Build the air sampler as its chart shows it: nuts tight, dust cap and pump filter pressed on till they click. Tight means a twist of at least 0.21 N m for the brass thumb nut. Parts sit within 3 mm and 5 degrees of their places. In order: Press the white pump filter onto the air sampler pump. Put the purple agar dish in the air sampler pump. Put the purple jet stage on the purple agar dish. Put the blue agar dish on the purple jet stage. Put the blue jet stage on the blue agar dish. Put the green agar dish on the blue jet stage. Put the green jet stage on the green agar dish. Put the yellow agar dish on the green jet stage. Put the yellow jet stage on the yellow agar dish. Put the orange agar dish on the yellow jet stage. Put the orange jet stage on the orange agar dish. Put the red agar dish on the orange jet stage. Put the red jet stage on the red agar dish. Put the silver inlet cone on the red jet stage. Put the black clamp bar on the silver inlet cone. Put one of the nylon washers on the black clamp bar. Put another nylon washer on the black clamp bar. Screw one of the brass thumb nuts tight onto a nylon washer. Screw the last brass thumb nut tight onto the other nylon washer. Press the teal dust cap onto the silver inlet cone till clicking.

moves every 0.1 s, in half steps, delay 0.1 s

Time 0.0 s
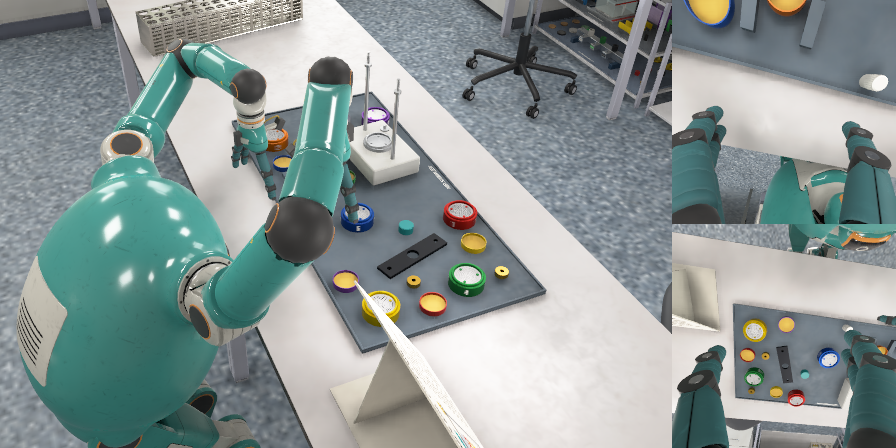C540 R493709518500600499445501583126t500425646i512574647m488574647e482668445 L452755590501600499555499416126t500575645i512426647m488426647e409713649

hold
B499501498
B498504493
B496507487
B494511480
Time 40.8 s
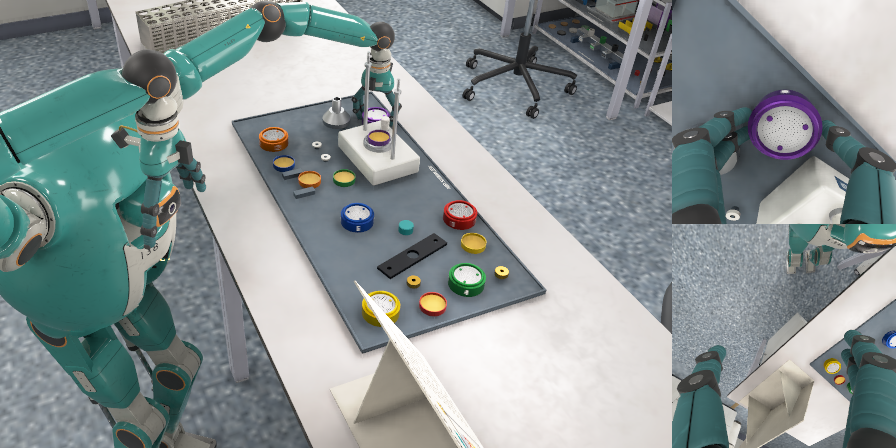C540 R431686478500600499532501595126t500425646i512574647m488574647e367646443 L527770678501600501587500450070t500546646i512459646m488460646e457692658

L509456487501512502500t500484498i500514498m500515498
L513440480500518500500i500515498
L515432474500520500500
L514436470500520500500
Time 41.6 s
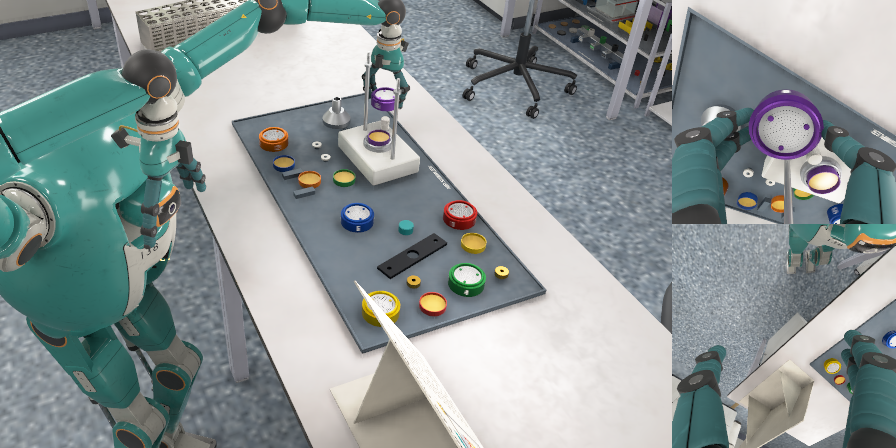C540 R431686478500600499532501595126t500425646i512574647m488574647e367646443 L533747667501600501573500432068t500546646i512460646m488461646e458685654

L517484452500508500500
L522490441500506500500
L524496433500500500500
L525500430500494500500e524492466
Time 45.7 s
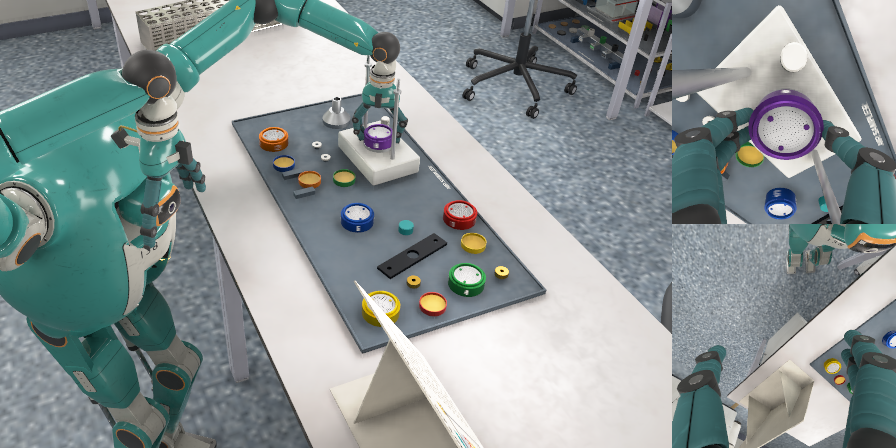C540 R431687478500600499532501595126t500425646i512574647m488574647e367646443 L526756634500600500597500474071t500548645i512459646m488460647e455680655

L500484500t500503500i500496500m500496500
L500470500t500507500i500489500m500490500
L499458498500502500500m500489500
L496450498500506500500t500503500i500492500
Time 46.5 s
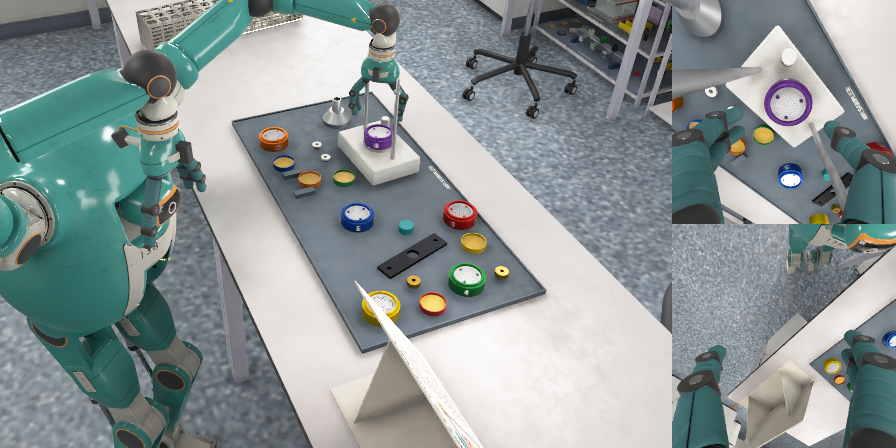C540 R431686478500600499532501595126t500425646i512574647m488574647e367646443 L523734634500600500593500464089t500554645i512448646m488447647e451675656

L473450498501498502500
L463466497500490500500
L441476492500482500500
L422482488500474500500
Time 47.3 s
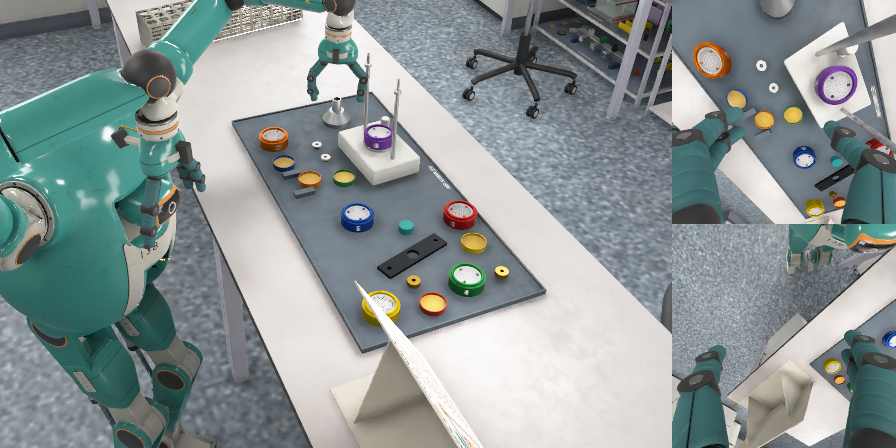C540 R431686478500600499532501595126t500425646i512574647m488574647e367646443 L495726630501600500599499489089t500554645i512448646m488447647e433680671

L423554494499482503500e454542531
L427566496499484503500e454548529
L433576495500486500500
L440580495500488500500
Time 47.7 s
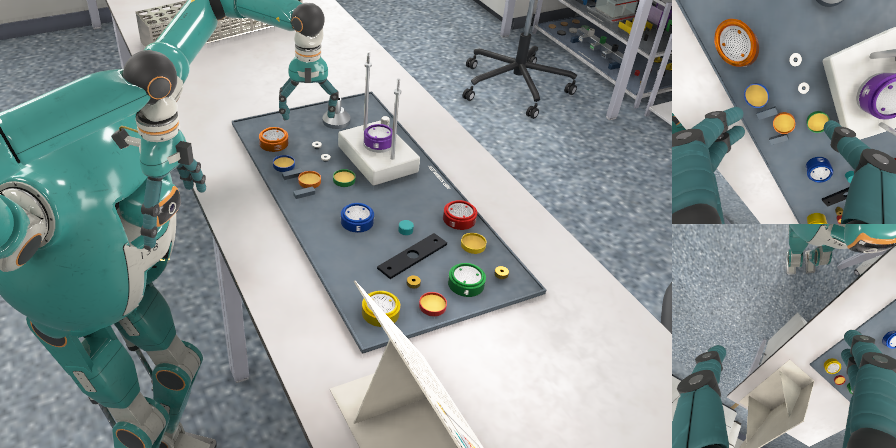C540 R431686479500600499532501595126t500425646i512574647m488574647e367646443 L479740629501600500600499501089t500554645i512448646m488447647e422690677

L445582499499488503500
L454576498498490501500
L466558498500494500500
L477538500500496500500
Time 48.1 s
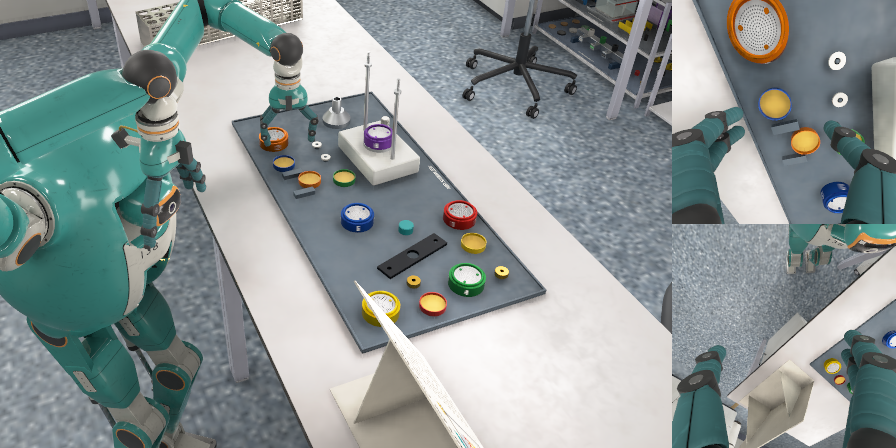C540 R431686478500600499532501595126t500425646i512574647m488574647e367646443 L469756628500600500600500508089t500554645i512448646m488447647e414694680

L488520500e491508501
Le498510501
hold
hold
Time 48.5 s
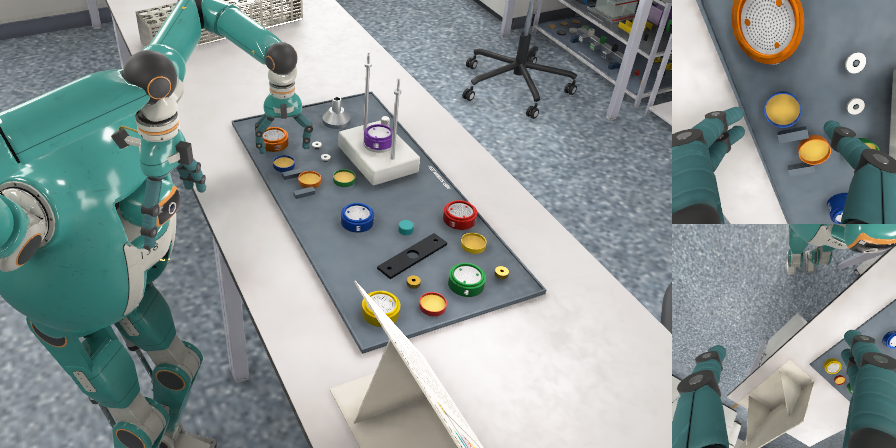C540 R431686479500600499532501595126t500425646i512574647m488574647e367645443 L468759628500600500600500509089t500554645i512448646m488447647e413695680

L498518501t500494500i500505500m500504500
L500534500499500498500t500493500m500505500
L500542500i500505500m500505500e502484496
L497542499t500498500i500505500m500505500e507476496
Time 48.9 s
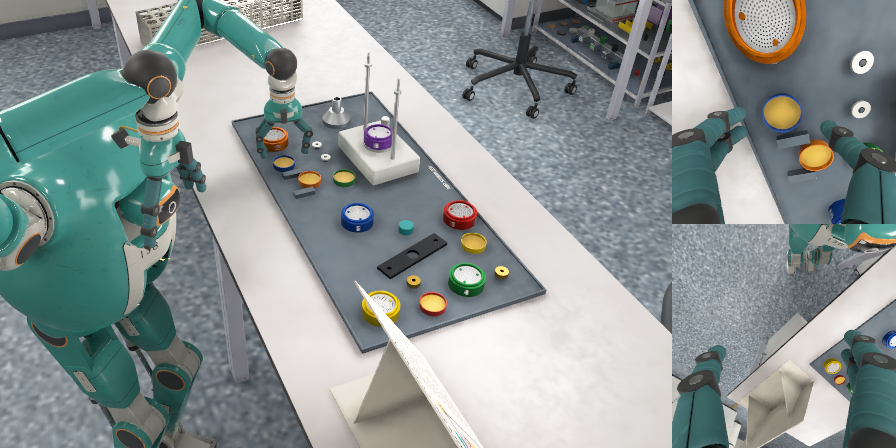C540 R431686479500600499532501595126t500425646i512574647m488574647e367646443 L468765628501600499600499509079t500548645i512452646m488451647e413693680

L497534499i500504500m500505500e510482496
L502520499t500499500e506486499
Lt500498500e504494500
Lt500499500i500502500m500502500
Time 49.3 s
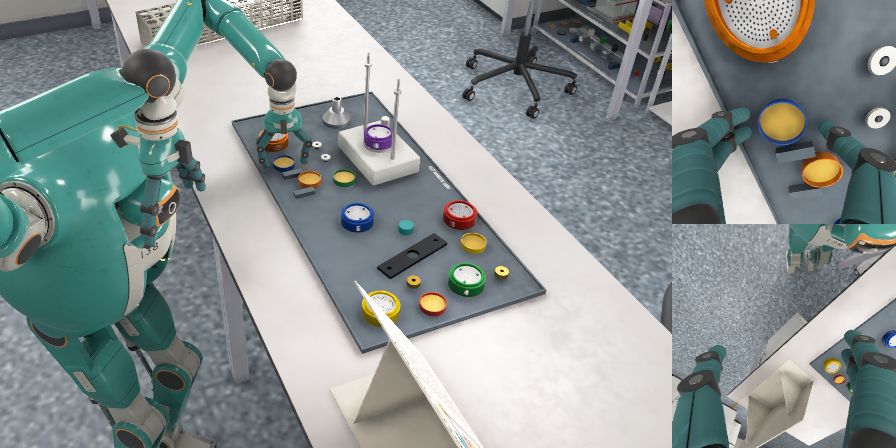C540 R431687478500600499532501595126t500425646i512574647m488574647e367646443 L467771628501600500600500509074t500547645i512455646m488456647e415691679

L500498500t500494500i500506500m500506500
Lt500499500i500502500m500502500
Lt500498500i500503500m500503500
L500502500500502500500t500492500i500509500m500509500
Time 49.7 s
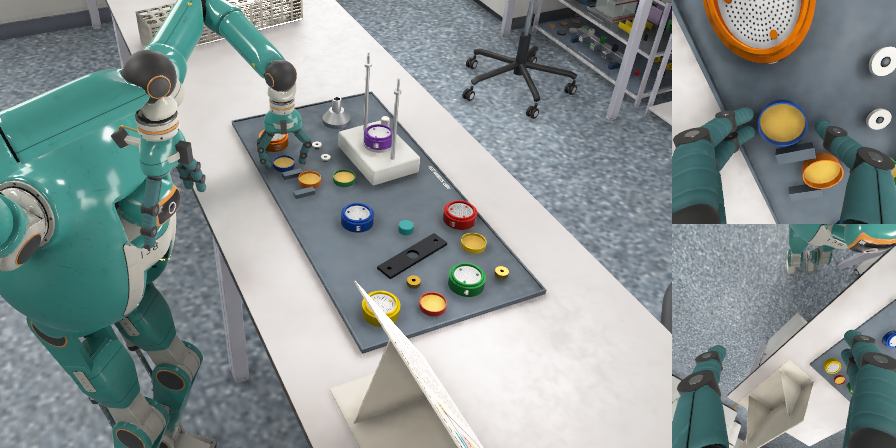C540 R431686478500600499532501595126t500425646i512574647m488574647e367646443 L467770628501600499600499509068t500544646i512459646m488459647e415691679

L497502499t500488500i500512500m500512500
L497502499t500488500i500512500m500512500
Lt500489500i500505500m500505500
Lt500499500i500501500m500501500
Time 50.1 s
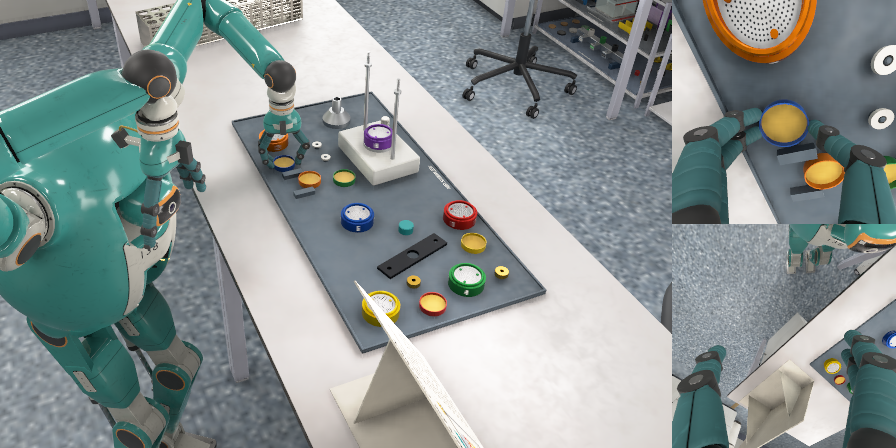C540 R431686478500600499532501595126t500425646i512574647m488574647e367646443 L467771628501600499600499508049t500534646i512468647m488468647e415691679

Lt500496499i500503499m500503499
Lt500494498i500506499m500506499
Lt500493498
Lt500493498
L500498500500498500500t500493499
L504484500500496500500
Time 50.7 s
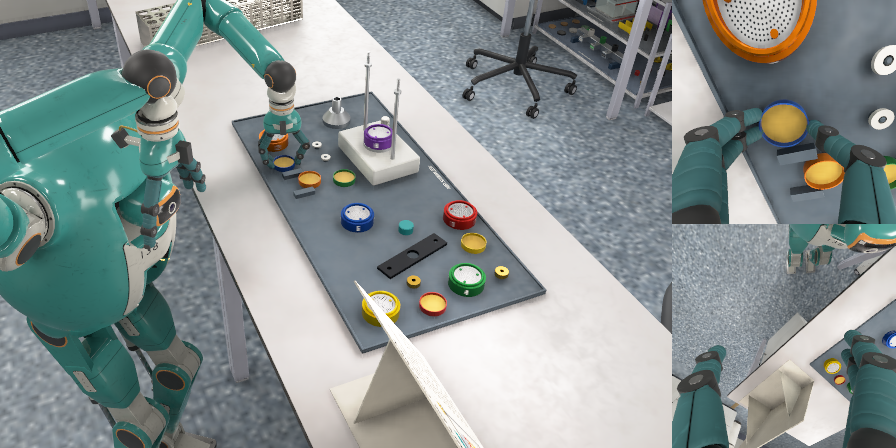C540 R431686478500600499532501595126t500425646i512574647m488574647e367646443 L467771628501600500600499509048t500534645i512469647m488469647e415691679

L512468497500492500500m500506499
L528454492500482500500
L546448487500472500500
L559452484500468500500
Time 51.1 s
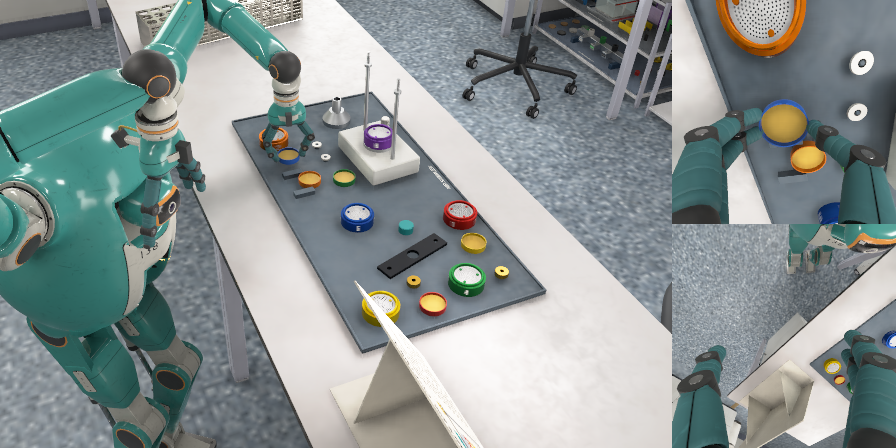C540 R431686478500600499532501595126t500425646i512574647m488574647e367646443 L473761627501600499598499522048t500534645i512469647m488469647e419689678

L563458484501466502500
L561462485501466502500
L563466487500466500500
L563470491500466500500
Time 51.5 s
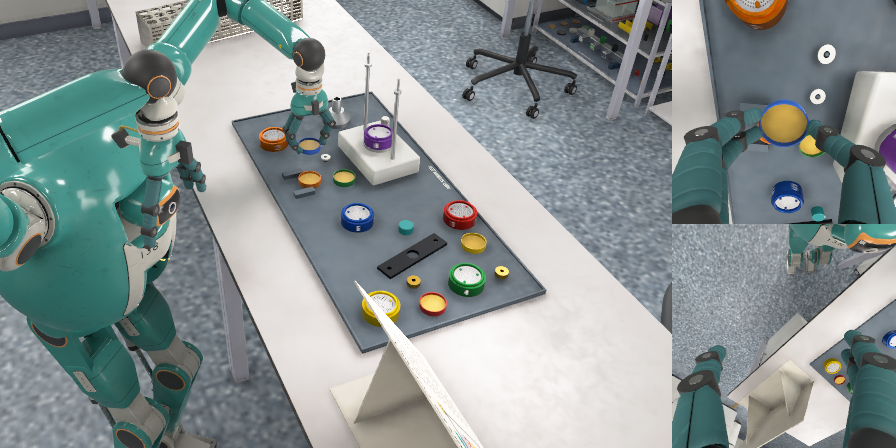C540 R431686478500600499532501595126t500425646i512574647m488574647e367646443 L487753623500600500588500547048t500534645i512469647m488469647e430683673

L563472496500466500500
L569472504500464500500
L576474512500466500500
L583478523502472499500
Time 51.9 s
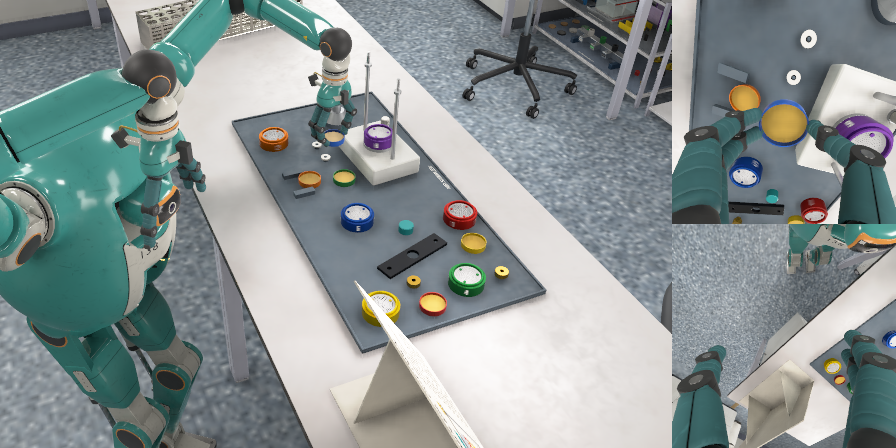C540 R431686478500600499532501595126t500425646i512574647m488574647e367646443 L502747624500600499573501568048t500534645i512469647m488469647e440679667

L588482532502478499500
L587490537500484500500e547488459
L580498537e546488457
L563500529502498499500e538498467
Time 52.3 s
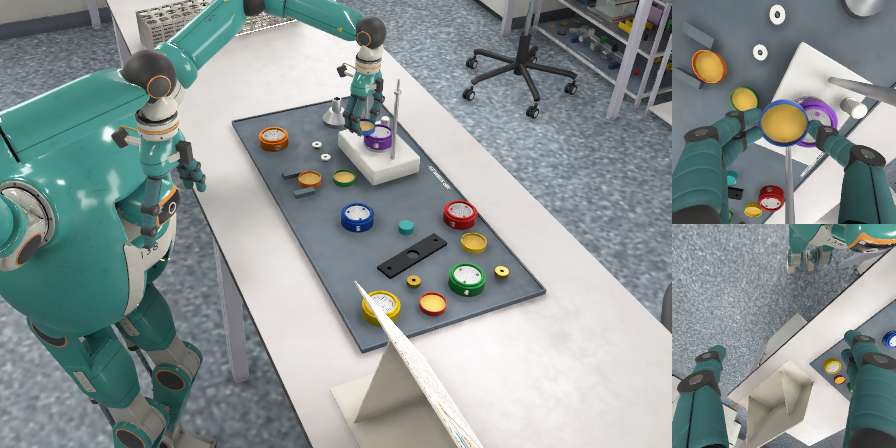C540 R432687478500600499532501595126t500425646i512574647m488574647e367646443 L521744632499600499564501576048t500534645i512469647m488469647e451677658

L541502519e526504477
L521502511
hold
hold
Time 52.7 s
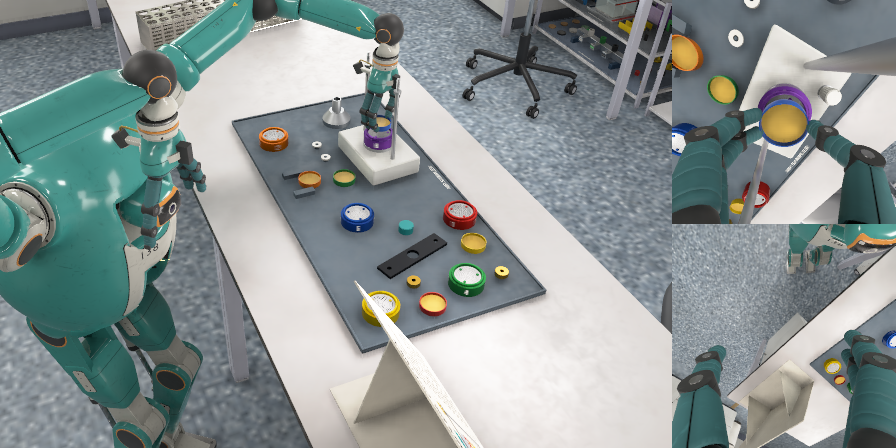C540 R431686478500600499532501595126t500425646i512574647m488574647e367646443 L526744634499600500564500577048t500534645i512469647m488469647e455677654

hold
L498510501499498498500
L498518501
L498518501
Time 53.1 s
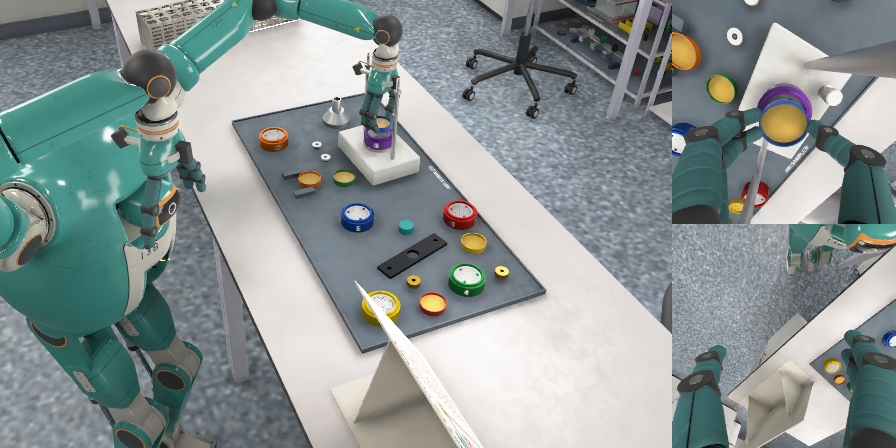C540 R431686478500600499532501595126t500425646i512574647m488574647e367646443 L526746634500600500564500577048t500534645i512469647m488469647e454678655

L500514500
L500510500
L500508500
L500506500
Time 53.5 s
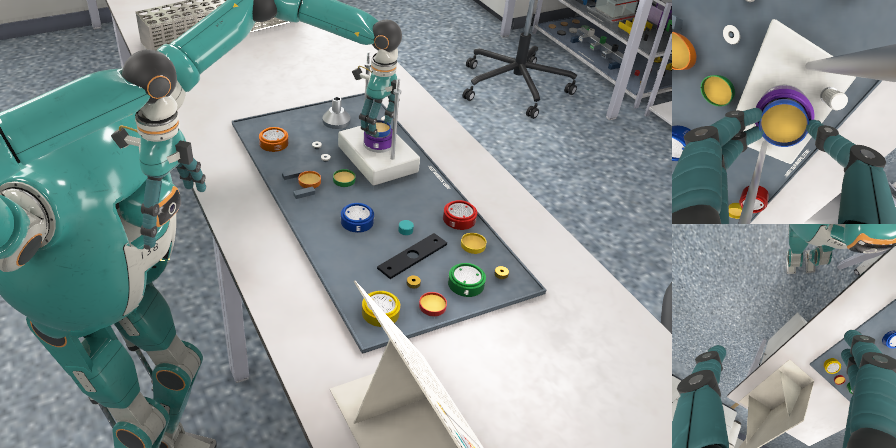C540 R431686478500600499532501595126t500425646i512574647m488574647e367646443 L526749634500600500564500577048t500534645i512469647m488469647e454679655

hold
L500502500
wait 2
L500500500500502500500t500495499i500504499m500504499
Lt500498500i500501500m500501500
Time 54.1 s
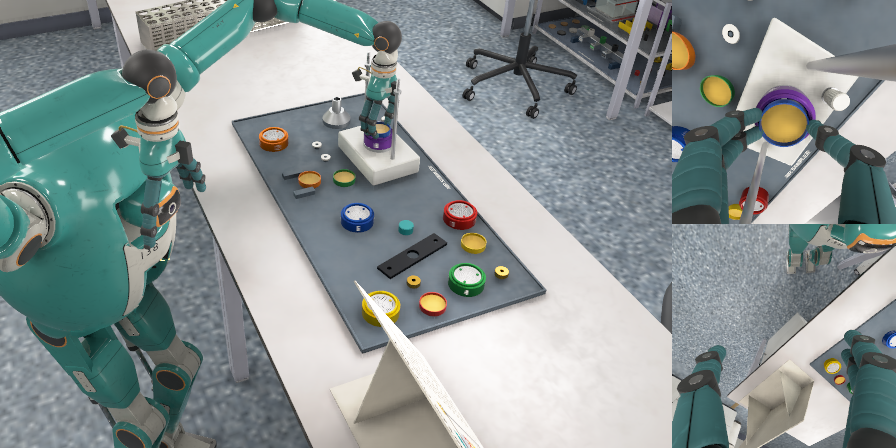C540 R431686478500600499532501595126t500425646i512574647m488574647e367646443 L526749634500600500564500577048t500534645i512469646m488469647e455679655

Lt500501500i500499500m500499500
L500494500t500502500i500498500m500498500
L498482501t500503500i500497500m500497500
L493472497t500504500i500495500m500495500
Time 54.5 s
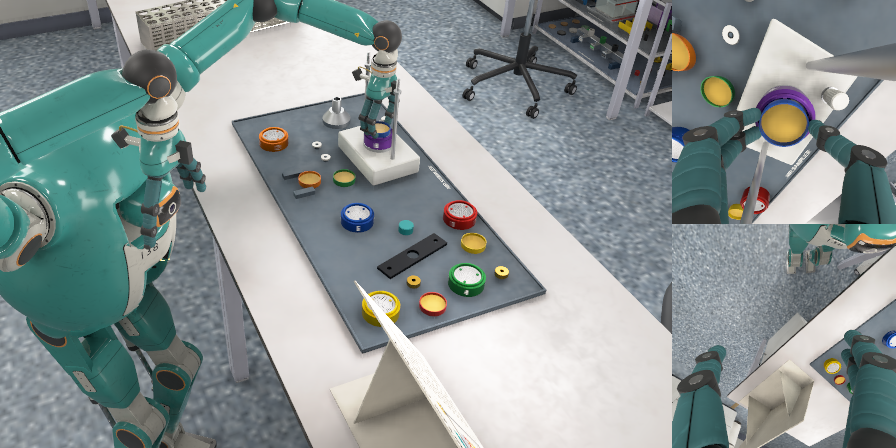C540 R431686478500600499532501595126t500425646i512574647m488574647e367646443 L526747634500600500564500577052t500536646i512467647m488467647e454678655

L475470487500504500500t500512500i500488500m500487500
L459472472500510500500t500519500i500481500m500480500
L452482445500516500500i500483500
L452496424500520500500
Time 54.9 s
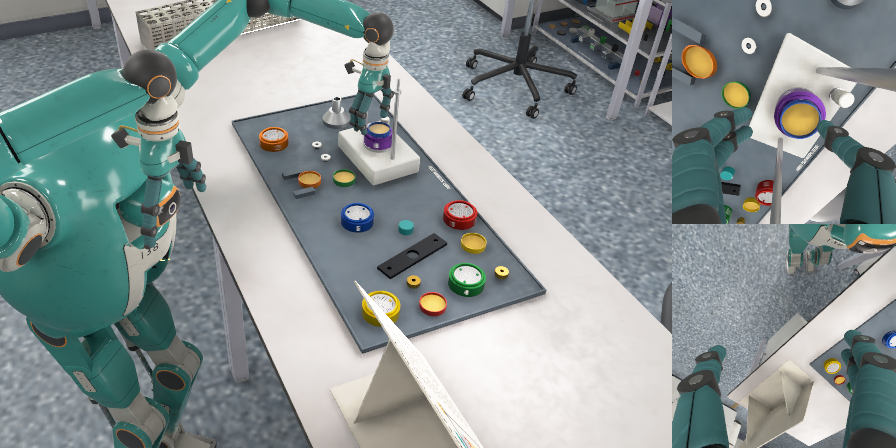C540 R431686479500600499532501595126t500425646i512574647m488574647e367646443 L518742628501600500570500572085t500552646i512450647m488450647e450677659

L460510409501524502500e507490489
L469518401501526502500i500498500m500498500e519484474
L478528401500526500500
L486536402498526501500
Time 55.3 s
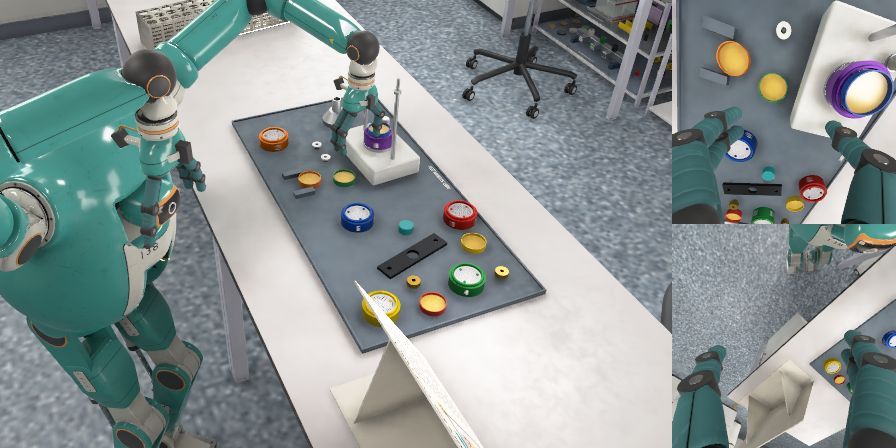C540 R431686478500600499532501595126t500425646i512574647m488574647e367646443 L511746607501600501582499557093t500556646i512446647m488446647e453674654

L493540403498528501500
L498540402498530501500
L503538404498530501500
L505534410500528500500e544502430
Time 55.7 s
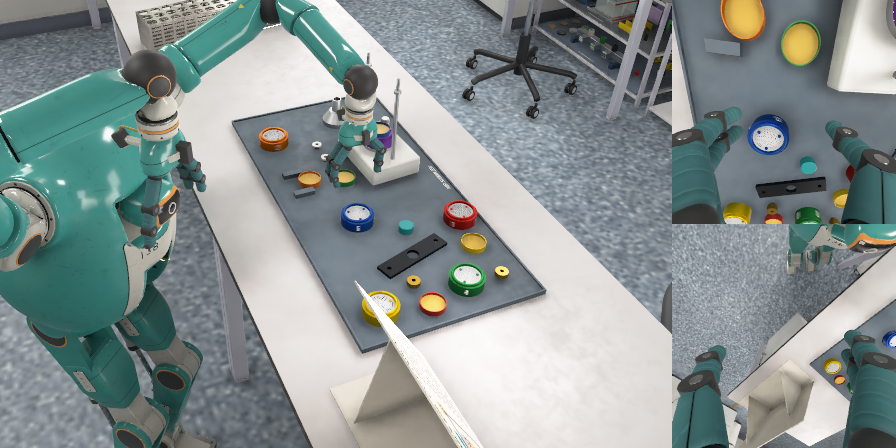C540 R431686478500600499532501595126t500425646i512574647m488574647e367646443 L510754585500600500592500538093t500556646i512446647m488446647e464675641

L505526429500522500500
L504516453497514499500
L501508478497508499500
L501502494
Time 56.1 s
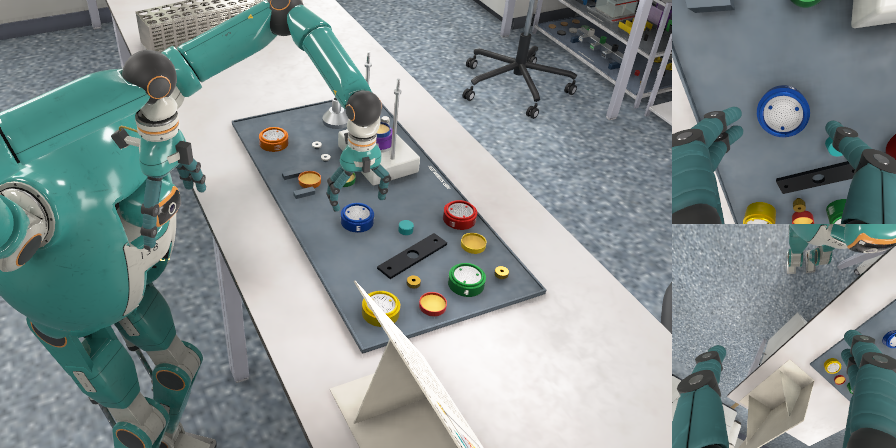C540 R431686478500600499532501595126t500425646i512574647m488574647e367646443 L511759574500600500596500526093t500556646i512446647m488446647e469676632

hold
hold
L498518501
L498534501
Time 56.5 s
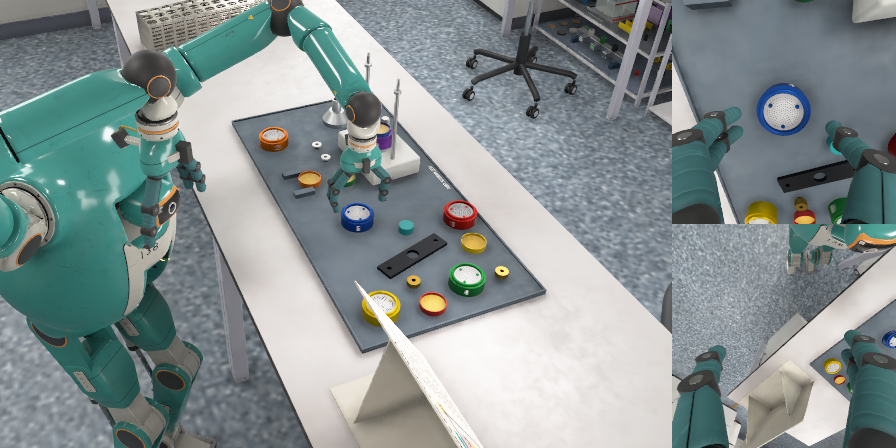C540 R431686478500600499532501595126t500425646i512574647m488574647e367646443 L511760574500600500597500526093t500556646i512446647m488446647e470677632

L498544501502498499500
L500544500
L500534500
L501522502
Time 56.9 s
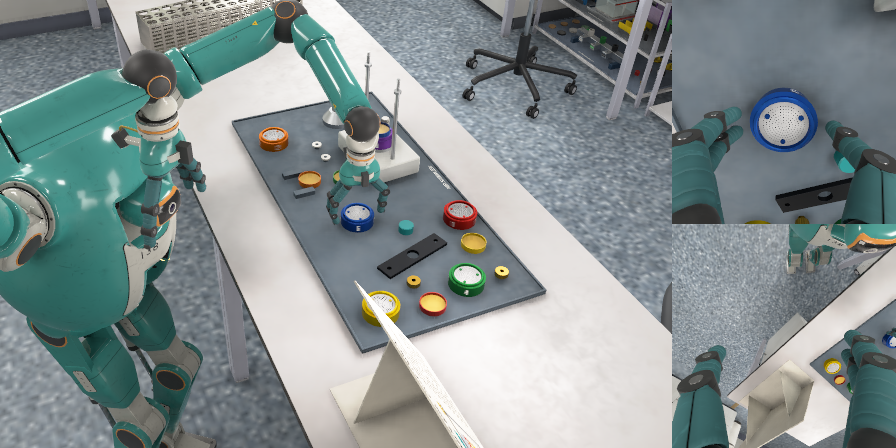C540 R431686478500600499532501595126t500425646i512574647m488574647e367646443 L511769574500600500596500527093t500556646i512446647m488446647e472680630

L501510502
L500504500
hold
hold
L500500500500502500500t500490500i500508500m500508500
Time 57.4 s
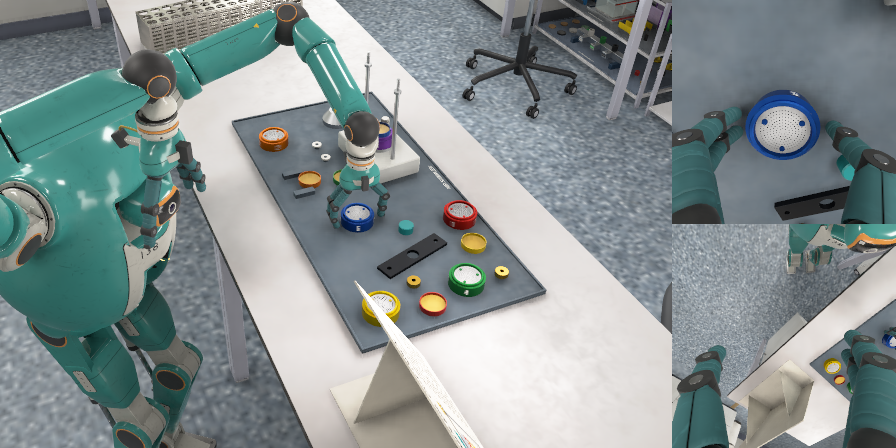C540 R431686478500600499532501595126t500425646i512574647m488574647e367646443 L511770574501600500596499527093t500556646i512446647m488446647e472681630

L497500499t500487500i500511500m500511500
Lt500488500i500511500m500511500
Li500511500m500511500
L500500500500498500500t500507500i500499500m500499500
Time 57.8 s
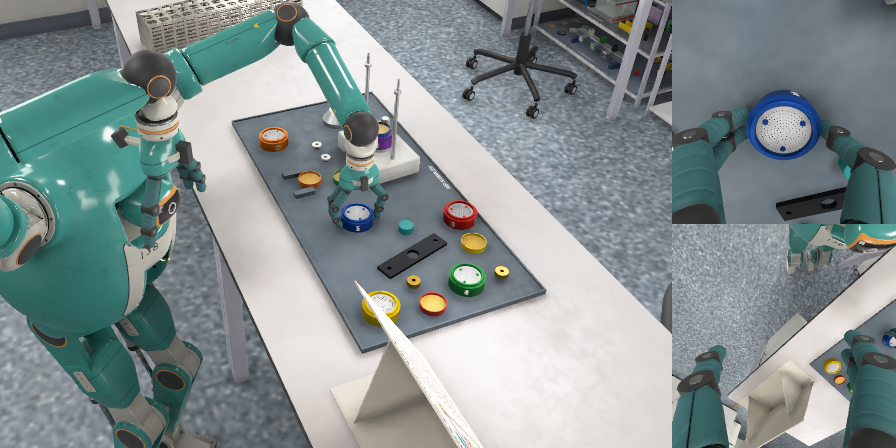C540 R431686478500600499532501595126t500425646i512574647m488574647e367646443 L511770574501600500597499526071t500545646i512456647m488456647e472681630

Lt500501500i500503500m500502500
Lt500493500i500506500m500506500
L500498500t500484498i500514498m500514498
L501482502
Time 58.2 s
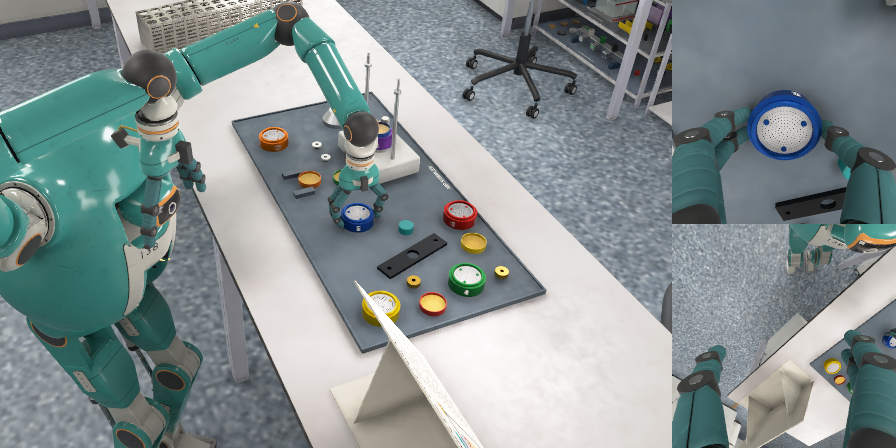C540 R431686478500600499532501595126t500425646i512574647m488574647e367646443 L511770574501600501596499527069t500545646i512458647m488459647e472681630

L503462505500502500500t500484498i500515498m500514498
L502436511500504500500
L503414517500504500500e477464519
L504402521500504500500e473462521
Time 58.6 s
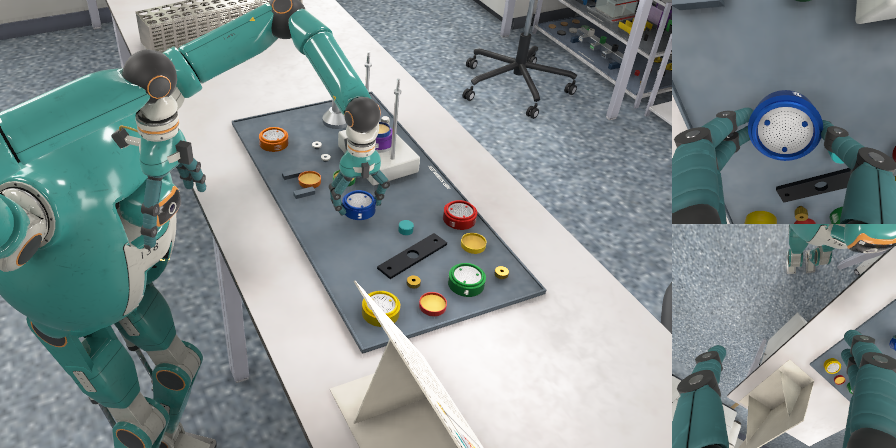C540 R431686478500600499532501595126t500425646i512574647m488574647e367646443 L511757576501600500597499525068t500545645i512460646m488460646e468676634

L505400523500506500500e475468520
L506402529500506500500e473470521
L508402532501506502500
L507402538501508502500
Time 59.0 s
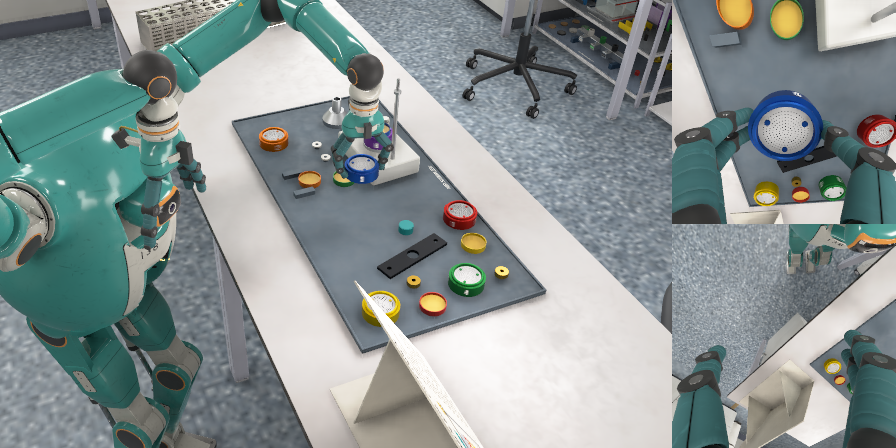C540 R431686478500600499532501595126t500425646i512574647m488574647e367646443 L513735582501600500598499521068t500545645i512460646m488460646e462669638

L507410545501508502500
L508412554500508500500
L508418561500510500500
L507426571500510500500
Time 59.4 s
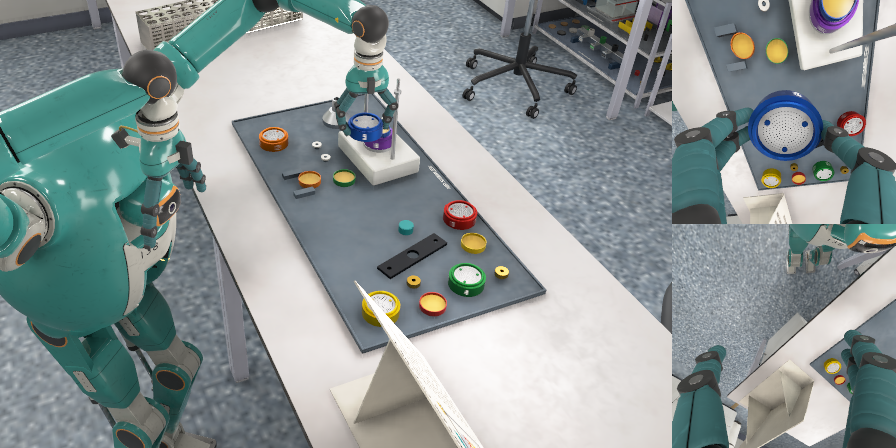C540 R431686478500600499532501595126t500425646i512574647m488574647e367646443 L514716594500600500599500514068t500545645i512460646m488460646e457666643

L505434579500508500500
L502448586500506500500
L500460590501504502500
L502480586501504502500e478504525
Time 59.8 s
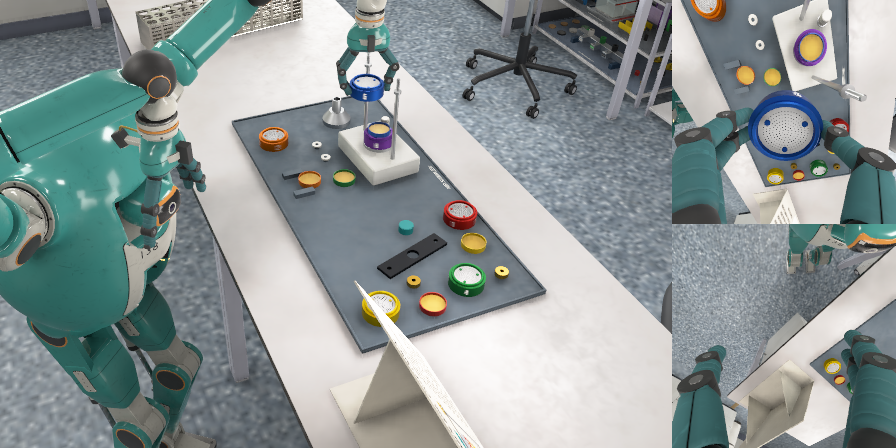C540 R431686478500600499532501595126t500425646i512574647m488574647e367646443 L515704613500600500600500509068t500545645i512460646m488460646e452666650

L504498575502506499500e480506524
L514526560502512499500
L524550546500520500500
L530570533500526500500
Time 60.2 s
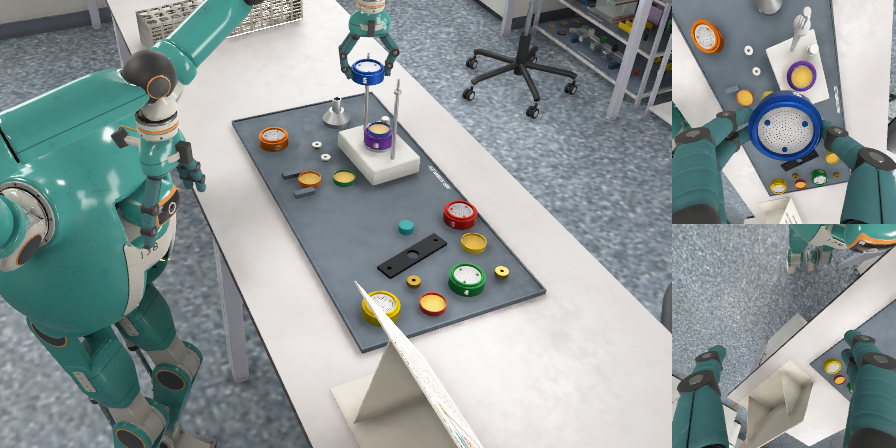C540 R431686478500600499532501595126t500425646i512574647m488574647e367646443 L518709627500600500600500499068t500545645i512460646m488460646e450669654

L532580525500528500500
L528584518500526500500
L524586516500524500500
L520586516499518498500
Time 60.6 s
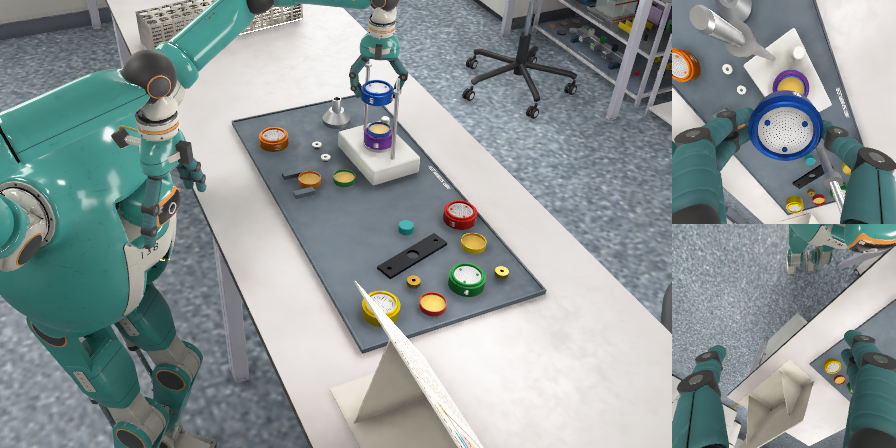C540 R431686478500600499532501595126t500425646i512574647m488574647e367646443 L524727631499600500598501479068t500545645i512460646m488460646e453675654

L512580516499512498500
L506564513e501510506
L501544509
L499520503502498499500
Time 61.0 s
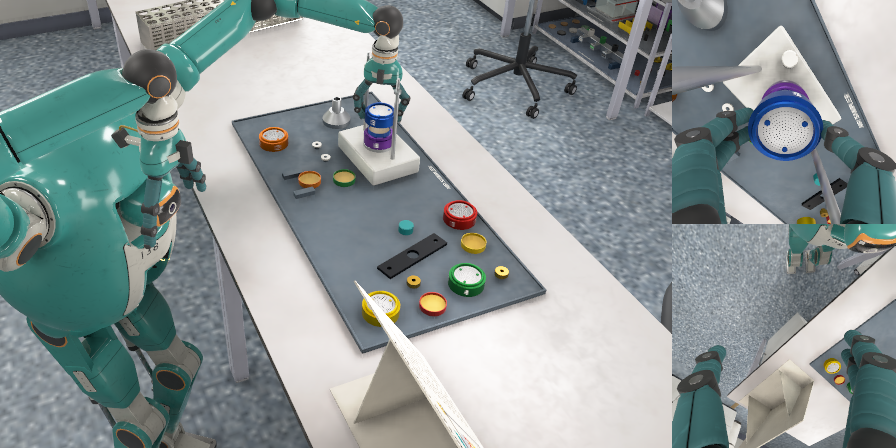C540 R431686479500600499532501595126t500425646i512574647m488574647e367646443 L526742634500600500597500474068t500545645i512460646m488460646e454678655

hold
hold
hold
L501512502499500498500
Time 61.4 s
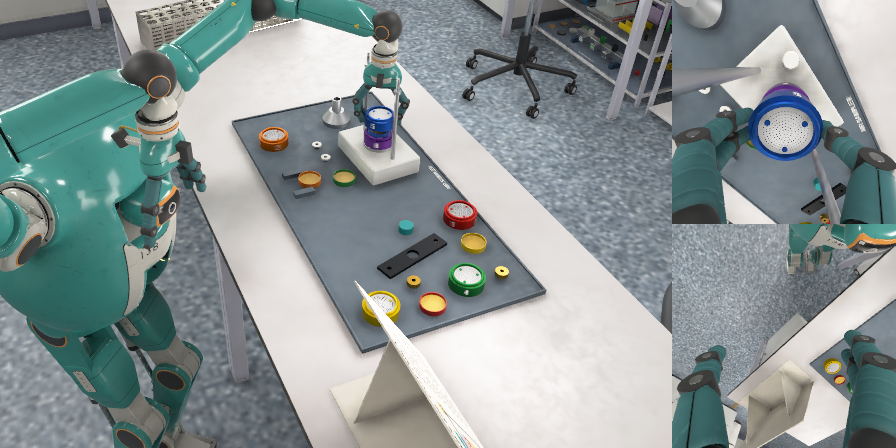C540 R431686478500600499532501595126t500425646i512574647m488574647e367646443 L526742634500600501597500475068t500545645i512460646m488460646e454678655

L501524502498500497500
L499526503
L500520500
L500516500
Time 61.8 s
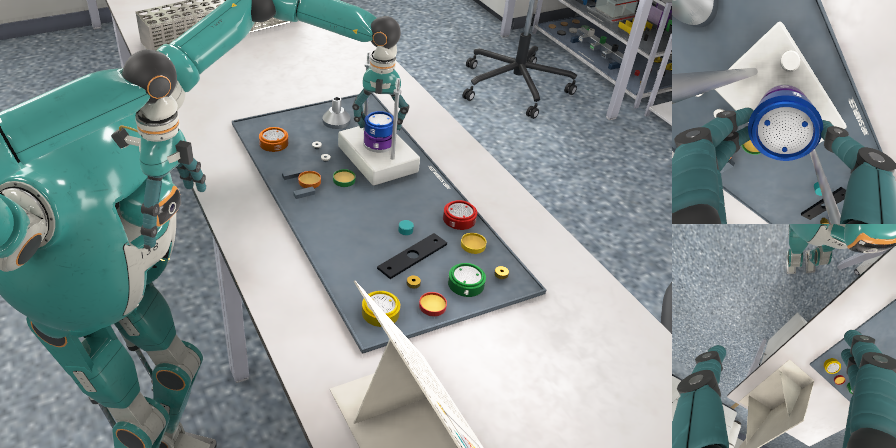C540 R431686479500600499532501595126t500425646i512574647m488574647e367646443 L526748635501600500597499475068t500545645i512460646m488460646e454680656

L499512498
L499508498
L500506500
hold
